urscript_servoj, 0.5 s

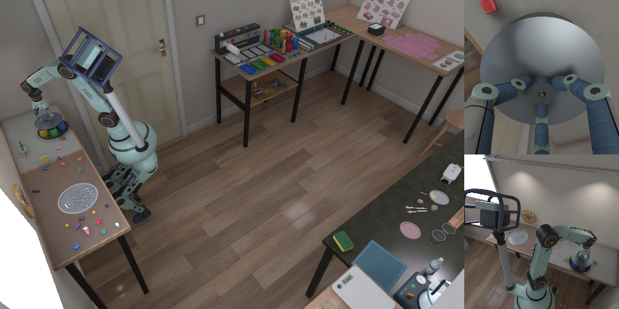R joints 43 3 112 9 58 10, 289 -264 101, -1 0 -100, 54 -84 -1, 29, tips 0 -21 146, 19 11 146, -20 12 146. Torso joints 152. Base. Camera 294 1712 1411, -42 -56 -71, -80 59 1
servoj([0.7546, 0.0449, 1.9474, 0.1565, 1.0166, 0.1681])
rq_move(203)
set_thumb([0.000, -0.021, 0.146])
set_index([0.019, 0.011, 0.146])
set_middle([-0.020, 0.012, 0.146])
set_torso([0.152])
set_base([0.000, 0.000, 0.0000])

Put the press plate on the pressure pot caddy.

servoj([0.7506, 0.0575, 1.9693, 0.1595, 0.9814, 0.1659])
rq_move(230)
set_thumb([0.000, -0.004, 0.139])
set_index([-0.001, -0.001, 0.135])
set_middle([0.001, -0.003, 0.134])
